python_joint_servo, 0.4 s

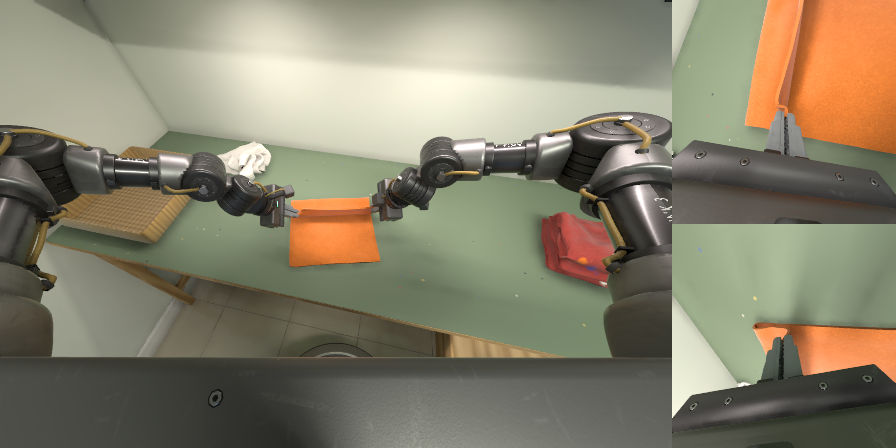R joints 88 29 -109 106 -48 -26 63, 576 -122 834, 42 27 -87, -89 -4 -44, 3. L joints 88 37 -113 110 -31 -21 -124, 556 131 833, 39 -44 -81, -90 -2 -42, 3. Torso joints 698. Base. Head 0 54. Camera 123 0 1383, 58 0 -81, 0 -100 0
right.servo_j([1.539, 0.507, -1.896, 1.848, -0.836, -0.457, 1.100])
right.gripper.move(0.003)
left.servo_j([1.530, 0.653, -1.977, 1.923, -0.550, -0.372, -2.158])
left.gripper.move(0.003)
torso.move(0.698)
base.move(0.000, 0.000, 0.000)
head.move(0.001, 0.951)

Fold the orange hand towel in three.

right.servo_j([1.482, 0.506, -1.935, 1.892, -0.780, -0.614, 1.067])
right.gripper.move(0.004)
left.servo_j([1.441, 0.678, -1.996, 1.962, -0.423, -0.501, -2.273])
left.gripper.move(0.000)
torso.move(0.697)
head.move(0.003, 0.950)
